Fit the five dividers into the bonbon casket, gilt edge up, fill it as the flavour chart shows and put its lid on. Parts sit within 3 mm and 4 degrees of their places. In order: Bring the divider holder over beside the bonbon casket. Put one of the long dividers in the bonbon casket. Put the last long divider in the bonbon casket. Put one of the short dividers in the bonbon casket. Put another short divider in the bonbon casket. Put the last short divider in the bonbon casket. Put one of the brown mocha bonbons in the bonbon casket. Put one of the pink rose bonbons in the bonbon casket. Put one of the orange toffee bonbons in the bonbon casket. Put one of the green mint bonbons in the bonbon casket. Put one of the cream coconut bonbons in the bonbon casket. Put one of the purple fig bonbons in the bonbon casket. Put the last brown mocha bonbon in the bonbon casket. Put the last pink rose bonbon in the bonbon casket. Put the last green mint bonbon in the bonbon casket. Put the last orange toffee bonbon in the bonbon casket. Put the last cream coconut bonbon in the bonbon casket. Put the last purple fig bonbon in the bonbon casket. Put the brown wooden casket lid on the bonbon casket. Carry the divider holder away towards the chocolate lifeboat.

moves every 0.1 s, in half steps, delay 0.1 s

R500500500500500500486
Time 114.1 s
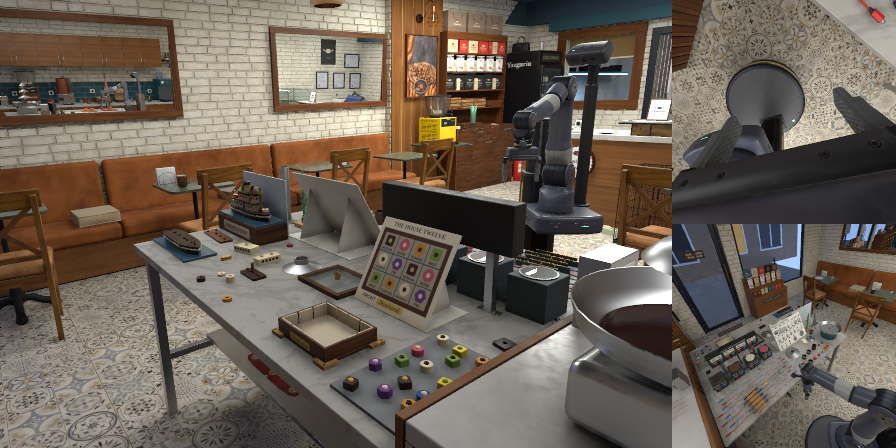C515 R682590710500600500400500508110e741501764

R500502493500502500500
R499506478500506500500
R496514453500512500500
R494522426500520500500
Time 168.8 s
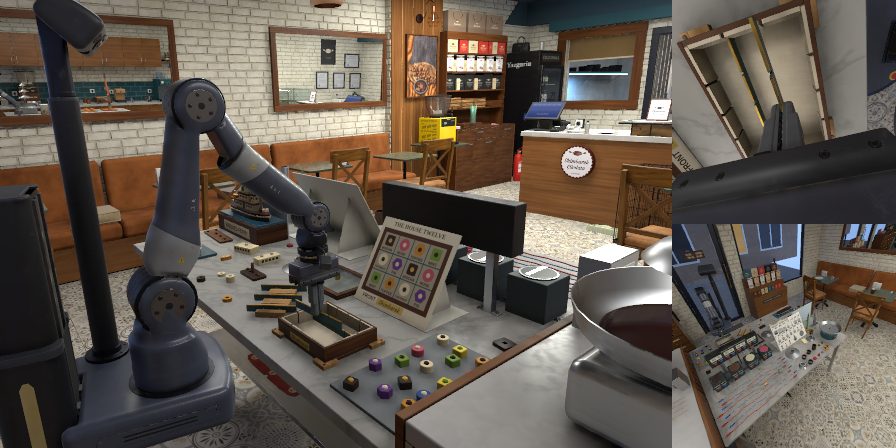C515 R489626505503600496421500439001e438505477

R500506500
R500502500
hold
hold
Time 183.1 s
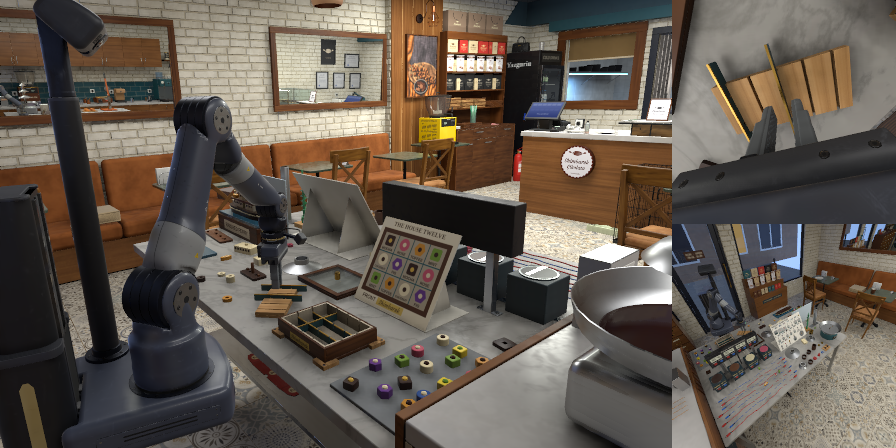C515 R458630560500600500487500401020e434512504

R501526498
R499532497
R499528497
R499520497
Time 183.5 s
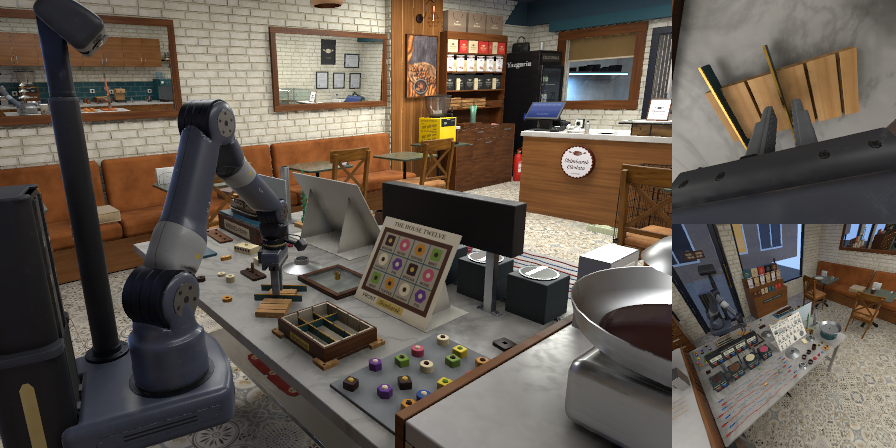C515 R458636560500600500487500401020e435514507

hold
R501502498
hold
R501498498502500501495
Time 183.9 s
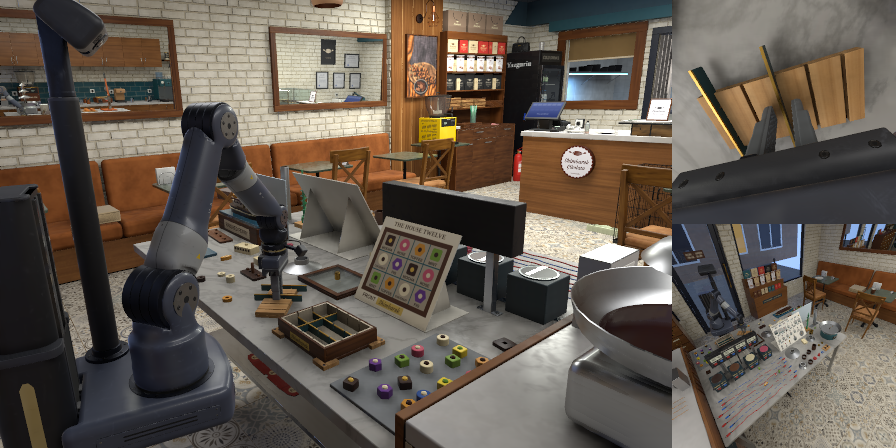C515 R458639560500600500487500401020e436515509

hold
R501498498500500500495
R500498500500500500495
hold
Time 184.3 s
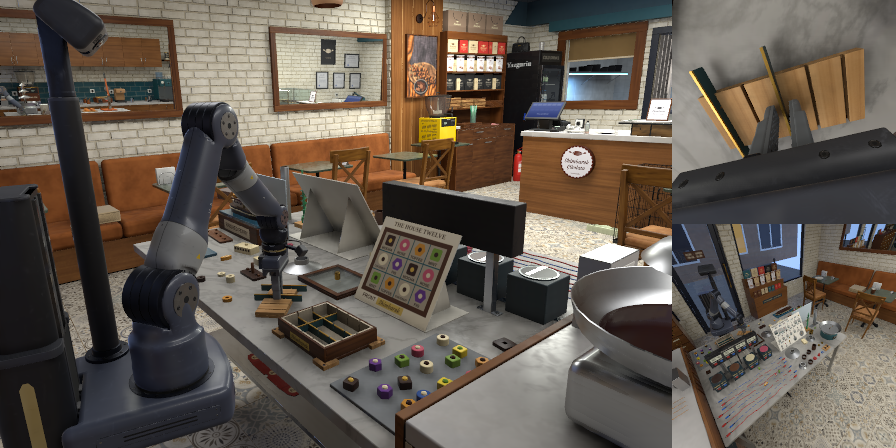C515 R458638560500600500487500401014e436515509

R499500497500500500497
hold
R499498497500500500497
R501498498
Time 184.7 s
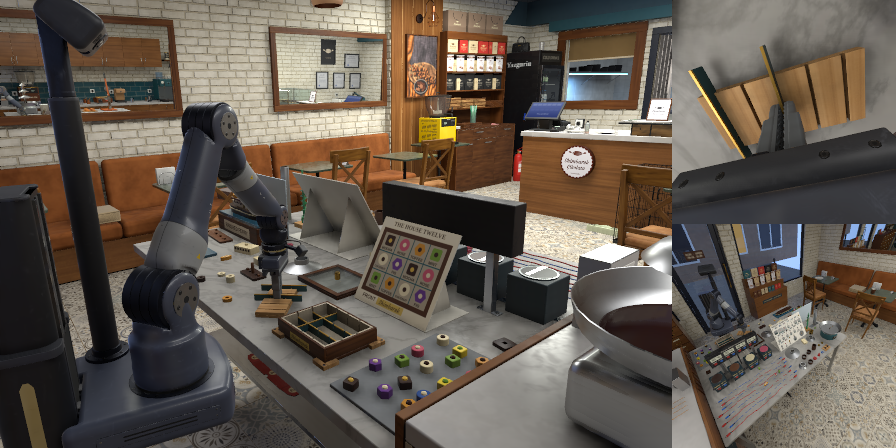C515 R458639560500600500487500401002e436515509

hold
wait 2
R499486497500500500504
R500470496
R503454493
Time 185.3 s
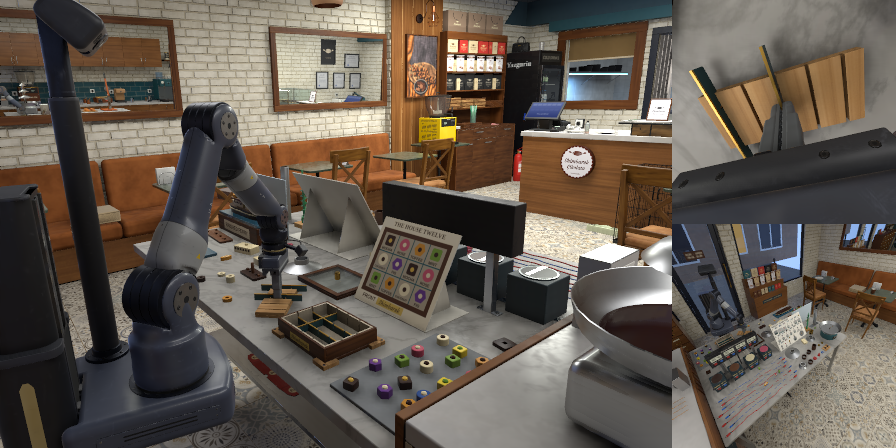C515 R458638560500600500487500401001e436515508

R510444485500496500500
R525448460501486498500
R541458437501476498500
R552472420501470498500
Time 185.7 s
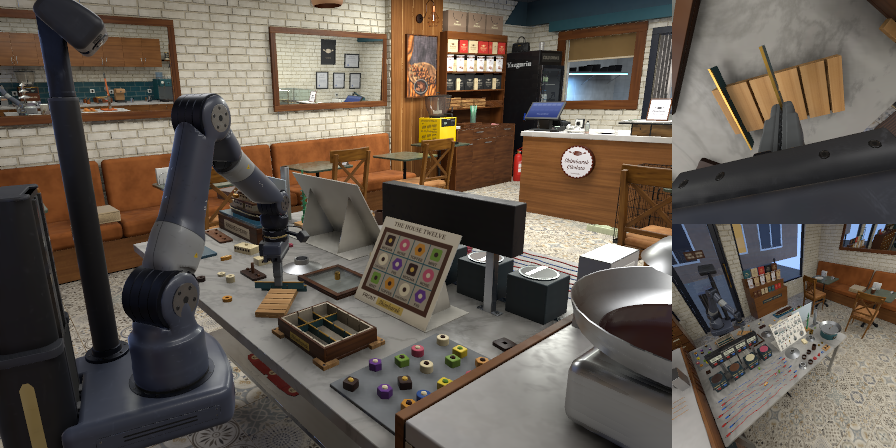C515 R461627556500600500492500400001e434510500

R559486414499466497500
R560496410500466496500
R561500408500464496500
R560500410499464497500
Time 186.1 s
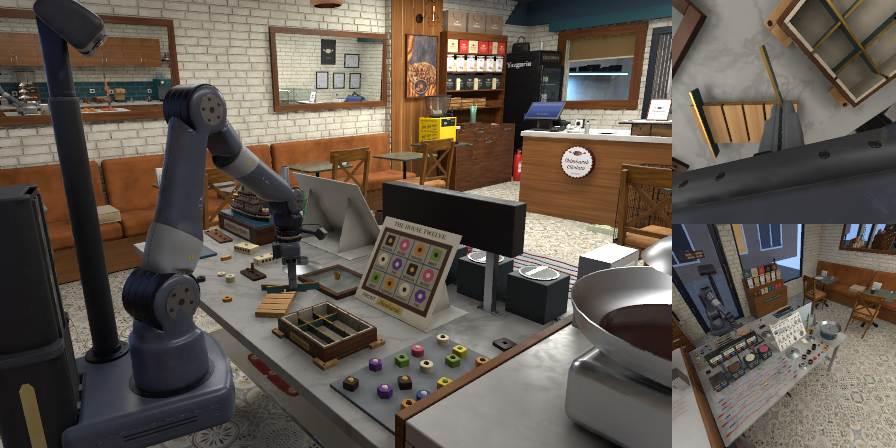C515 R473623538502600501516501401001e435506488

R560500410499464497500
R557502413500466496500
R551504421500466496500
R543508437499468497500
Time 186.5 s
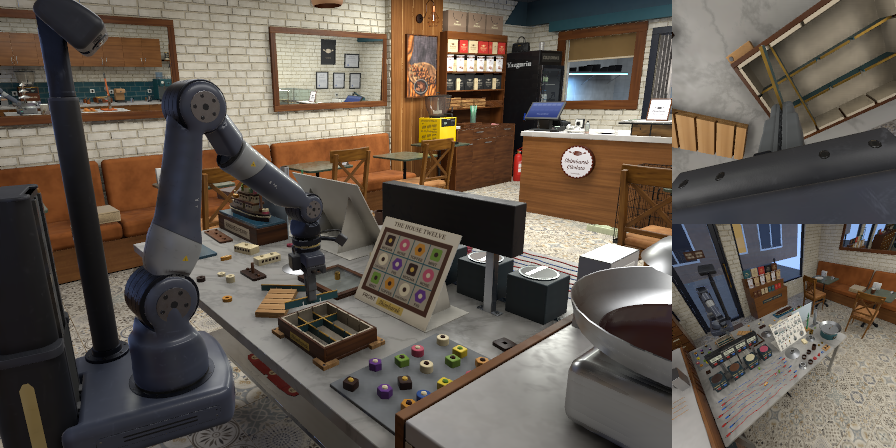C515 R486623519503600502541501409001e437505480

R532512453499472497500
R519516473499482497500
R506516490501490498500
R501512498
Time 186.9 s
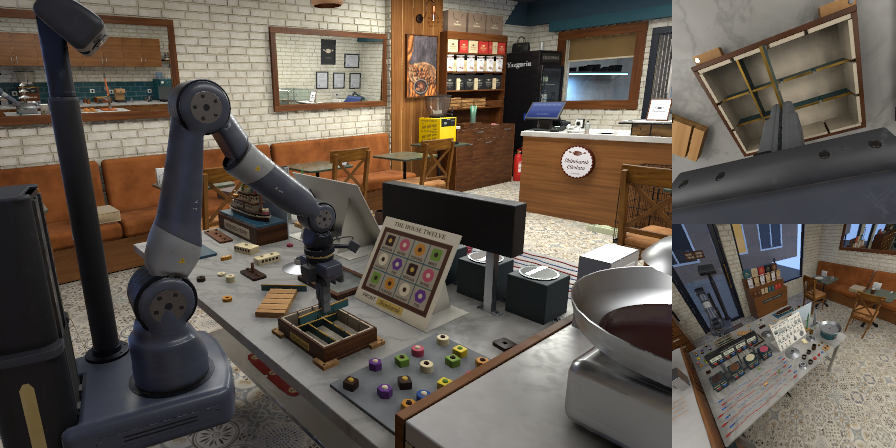C515 R493626509504600503559500419001e440505477

R501506498
hold
hold
hold
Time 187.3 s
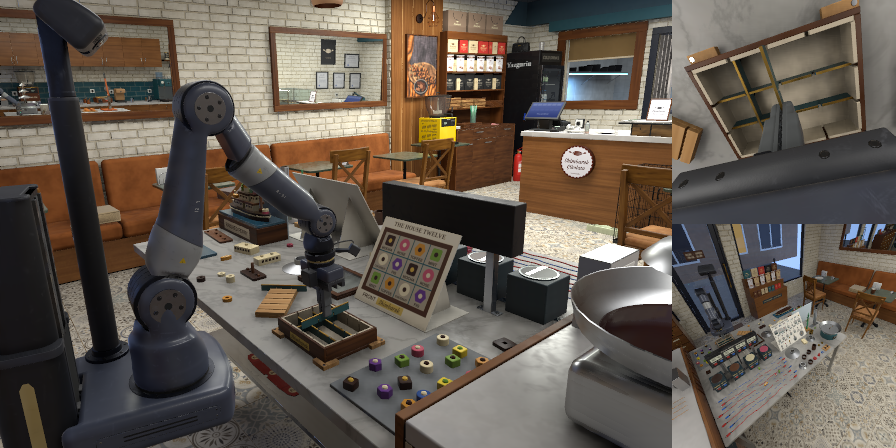C515 R493628509504600504560500420001e441506478

R500504500
R500508500
R498512499
R496512499
R497512497497500503500
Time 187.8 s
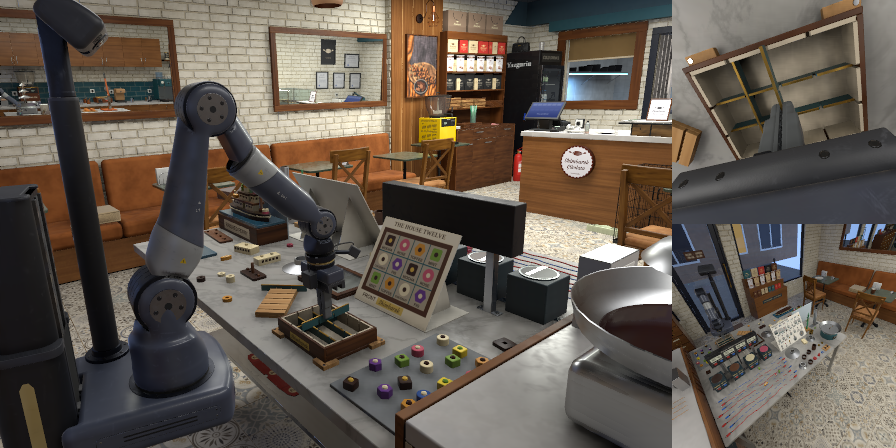C515 R493629509504600504560500420001e442506479

R499512497496500505500
R500518500496500505500
R500522500495500507500
R502524501
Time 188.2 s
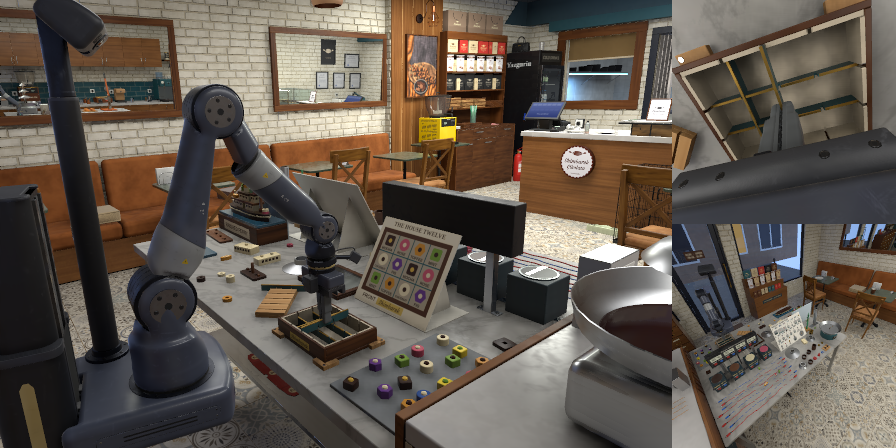C515 R493633509502600501560500420001e446508481

R501524498
R499518497
R498512499
R500506500
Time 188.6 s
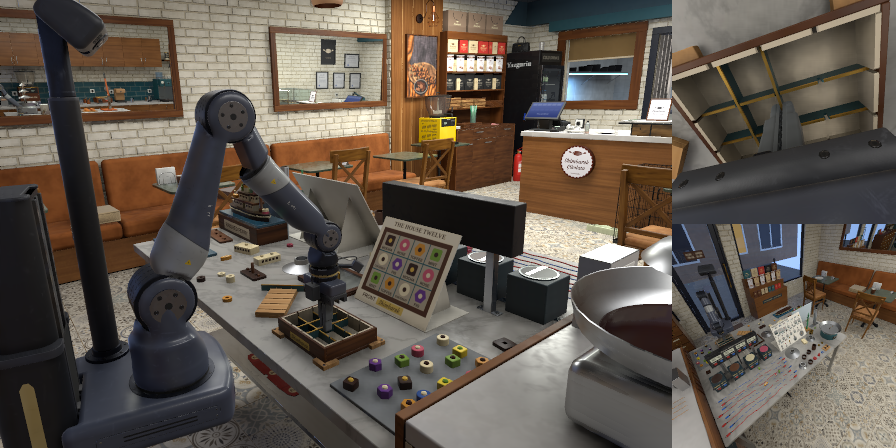C515 R493638509500600499560500420001e450510483

hold
hold
R500502500500500500519
hold
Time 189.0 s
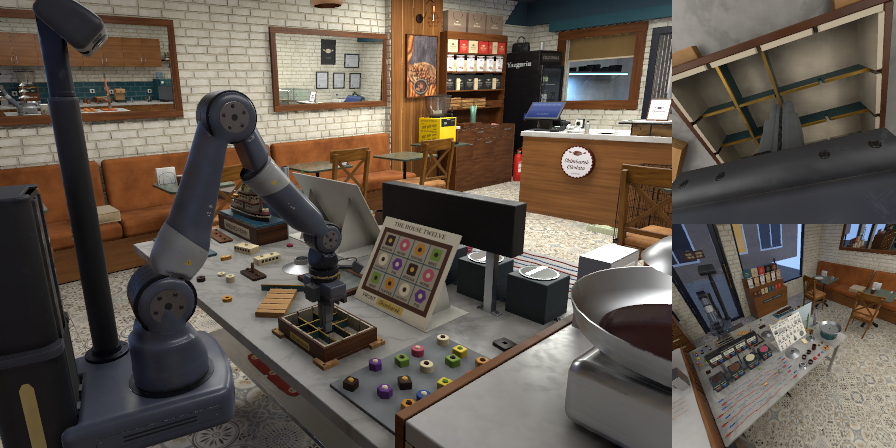C515 R493638509500600499560500420002e450510484

hold
hold
R499492497
R499480497
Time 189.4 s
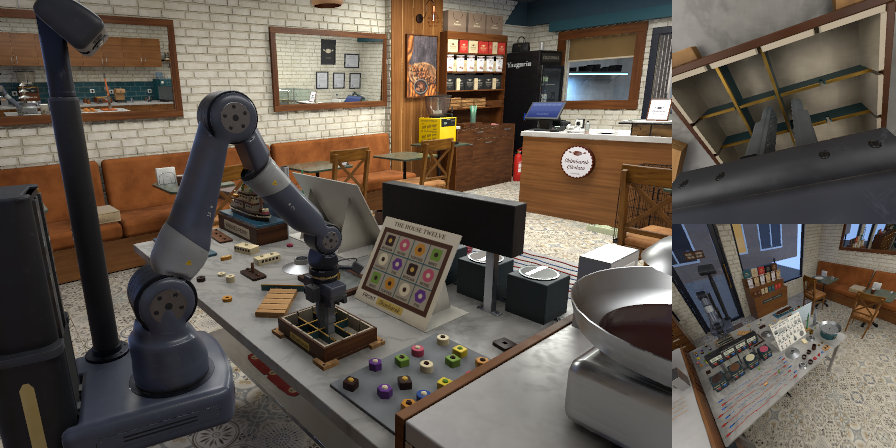C515 R493638509500600499560500420020e451510484

R498466499
R499456502
R491456518500506500500
R478466543500514500500
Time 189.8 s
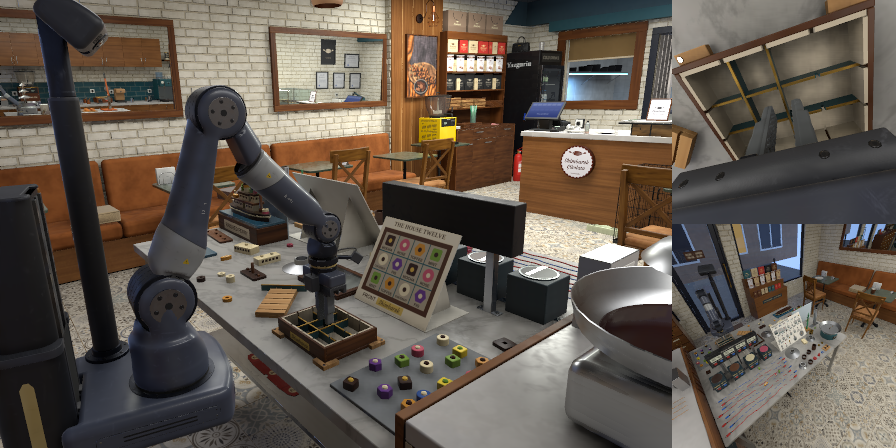C515 R493631509500600499560500420020e446508481

R466478568500520500500
R459486585502526501500
R455492596502530501500
R455498596502532501500
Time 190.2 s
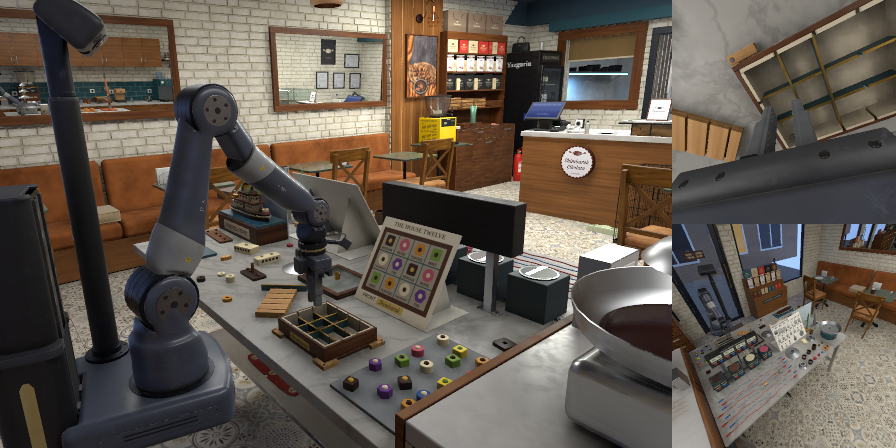C515 R485626525500600500545500411020e441507484

R455500596502532501500
R455500596502530501500
R453500595502530501500
R453500595502532501500
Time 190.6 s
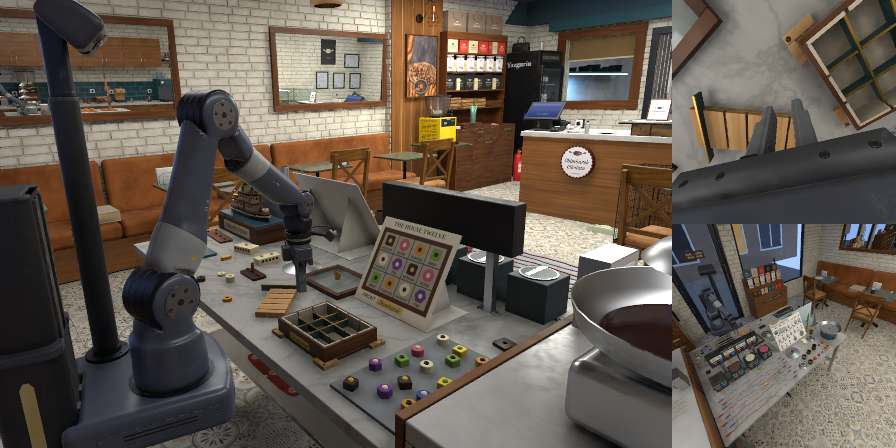C515 R475626547500600500524500403020e439509494

R455500596502532501500
R455500594502532501500
R458504587502530501500
R464506572502526501500
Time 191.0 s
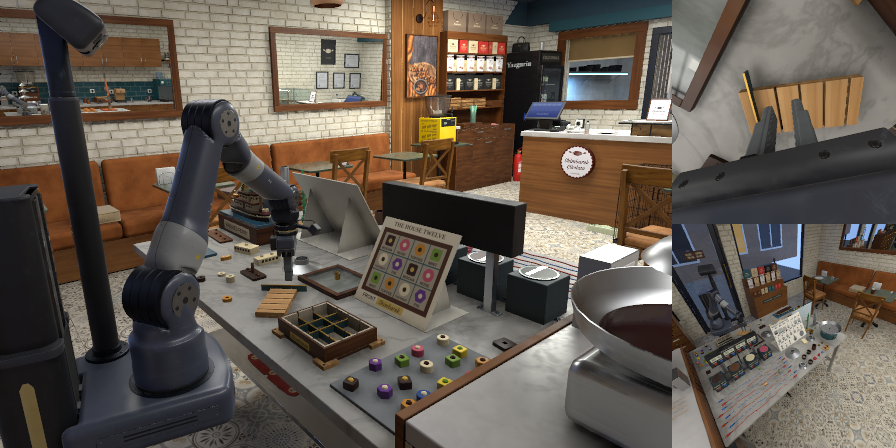C515 R465627567500600500500500400020e437514505

R475510550502520501500
R486514529500512500500
R495512513500506500500
R499508504
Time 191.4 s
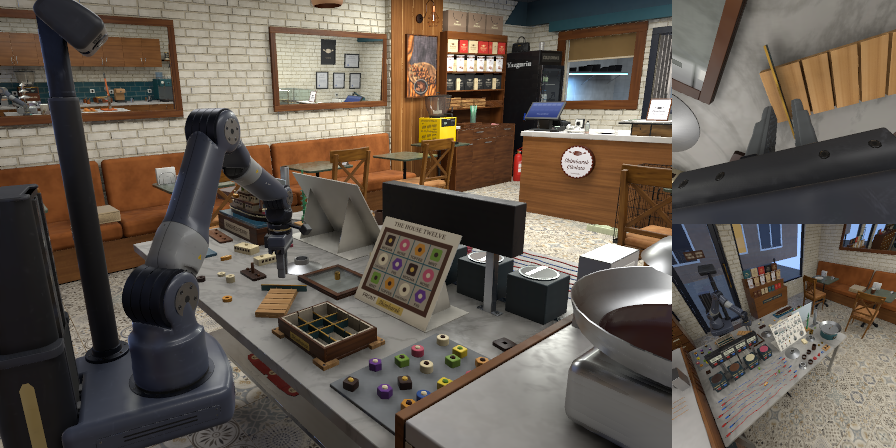C515 R460630577500600499487499401020e436519514

R500502500502500501500
hold
hold
R501506496
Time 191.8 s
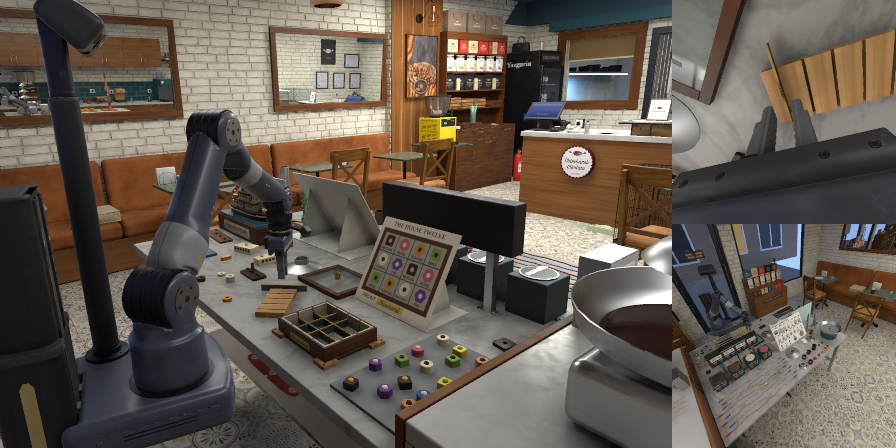C515 R460630578500600500487500401020e436519515

R501516496
R501528498
R499534497
R499528497
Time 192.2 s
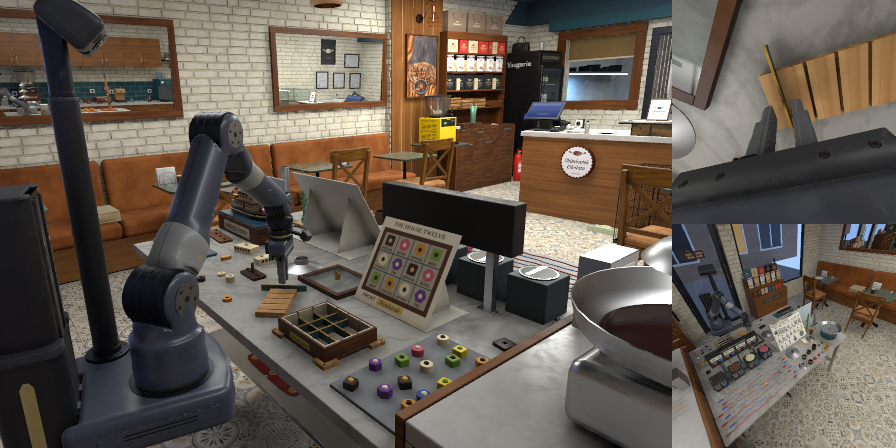C515 R461635578500600500487500401020e437521516

R501518498
hold
hold
R499498497500500500495
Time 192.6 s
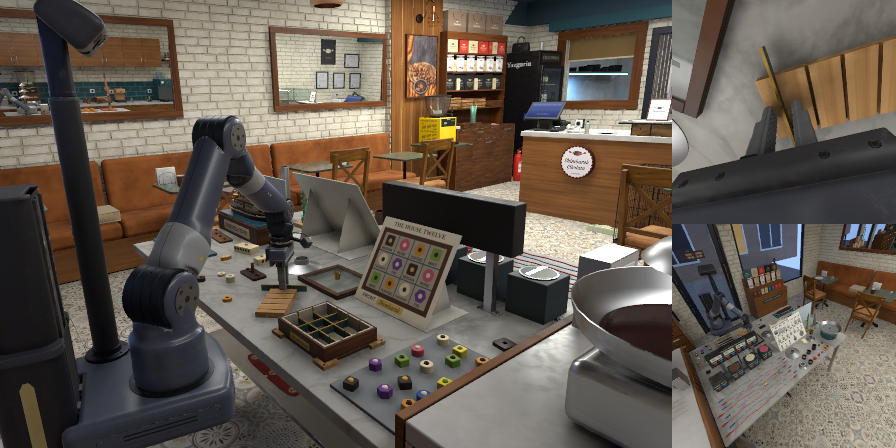C515 R461639578500600500487500401020e438522518

hold
R501500498500500500495
R501498498500500500495
R500498500500500500496
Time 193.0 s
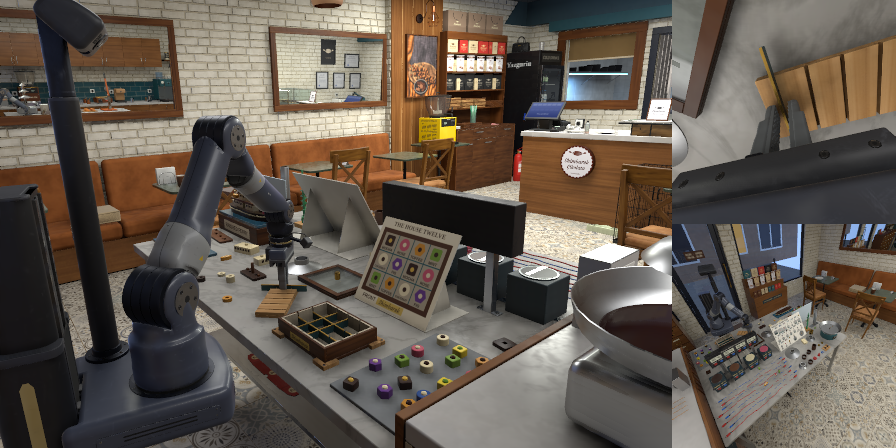C515 R461639578500600500487500401010e438522518

R498498499500500500497
R499498497500500500497
hold
R501498498502500501497
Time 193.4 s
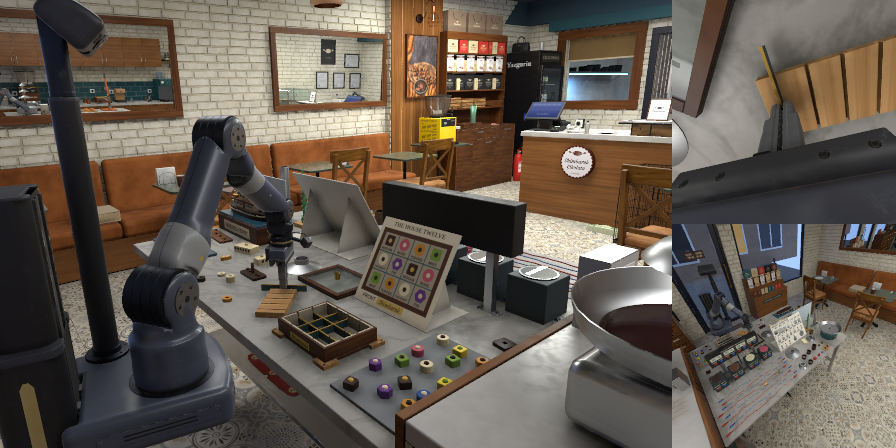C515 R461638578500600500487500401002e438523518

hold
hold
R499500497501500498504
hold
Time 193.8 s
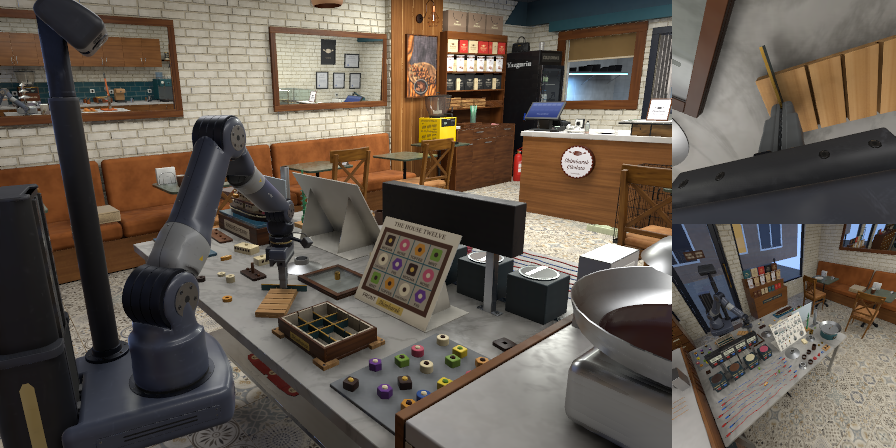C515 R461638578500600500487500401001e438522518

R501498498500500500500
hold
hold
hold
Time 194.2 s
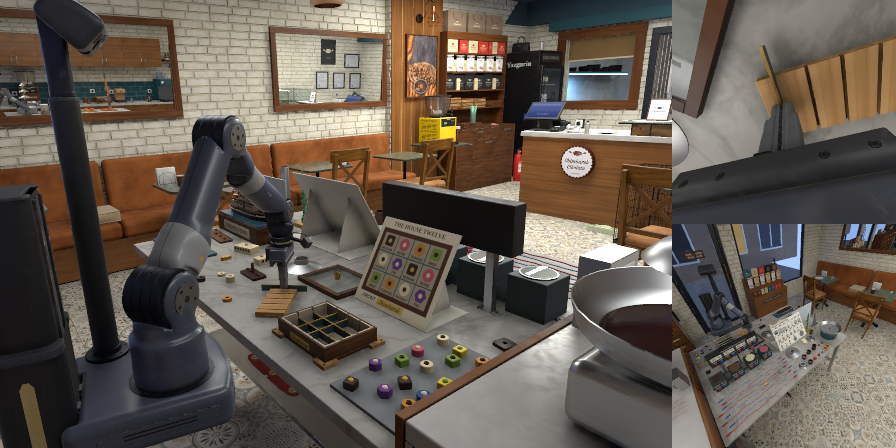C515 R461639578500600500487500401001e438522518

R498484499
R499470497
R501454492500498500500
R507444481500496500500
R522446457500490500500
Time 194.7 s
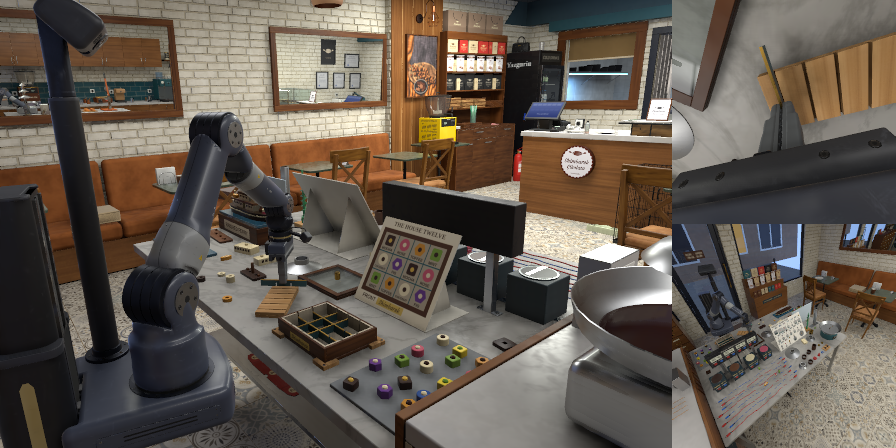C515 R461633577500600500487500401001e437520515

R535458430501482498500
R542472411501478498500
R545486404499476497500
R548496403499474497500
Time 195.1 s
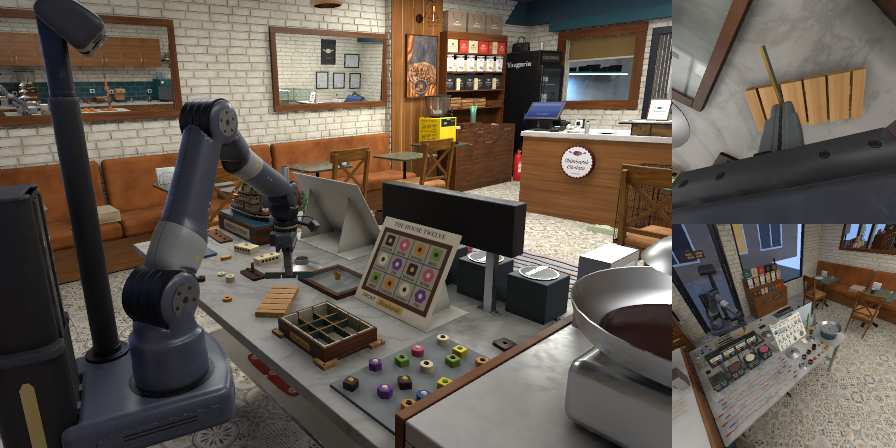C515 R468624564501600501499501400001e437513503

R549500401499472497500
R548500403499474497500
R549500401499474497500
R549498401501474498500
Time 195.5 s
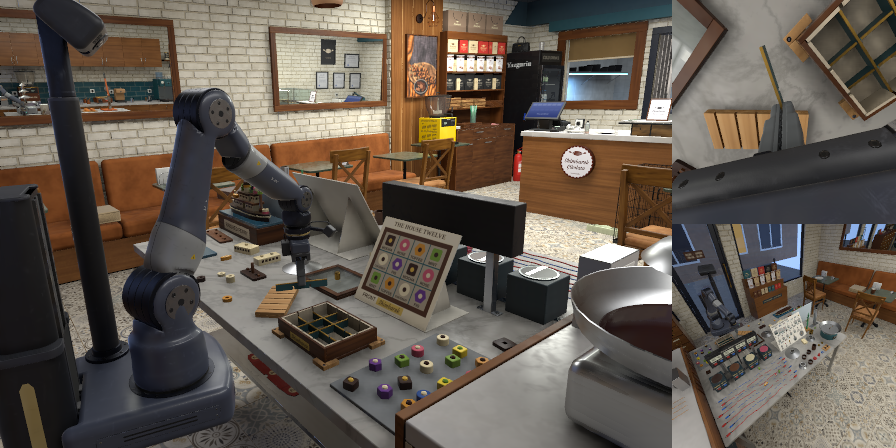C515 R478623543502600501519501402001e438508491

R548498403501474498500
R550500404499474497500
R549502401499474497500
R546502407499474497500
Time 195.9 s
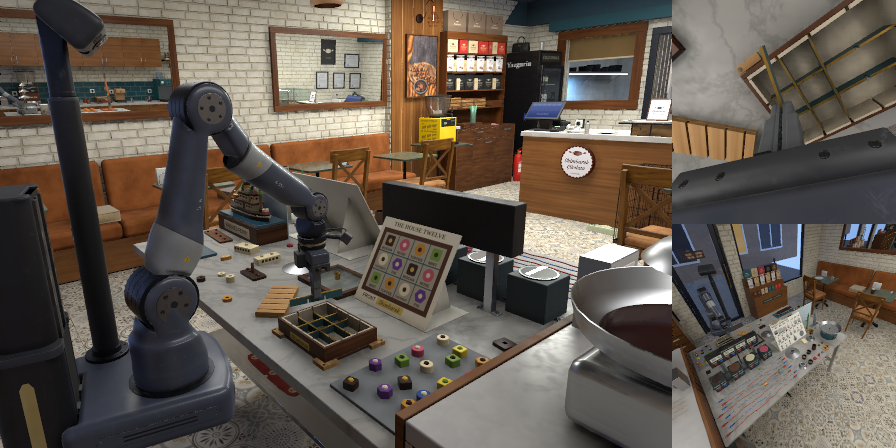C515 R489623522503600502538501407001e439506482

R543502414500474496500
R535506430499476497500
R526510446499480497500
R516516472499486497500
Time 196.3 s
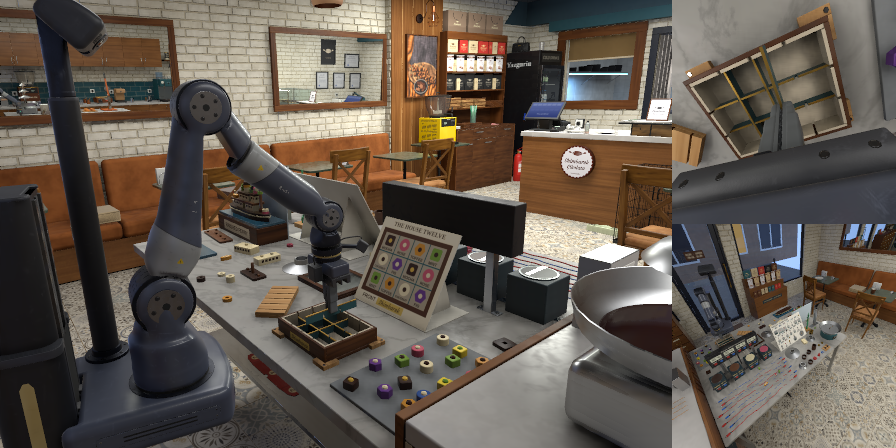C515 R498624504504600503554501416001e441505475

R506518490
R501512498
R500506500
R500502500500498500500
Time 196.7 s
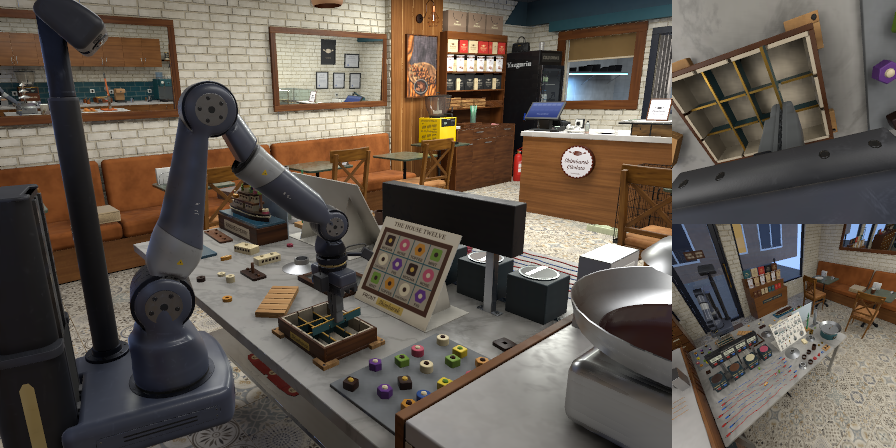C515 R500627500504600503560500420001e444506475

hold
hold
R498502499
R498508499
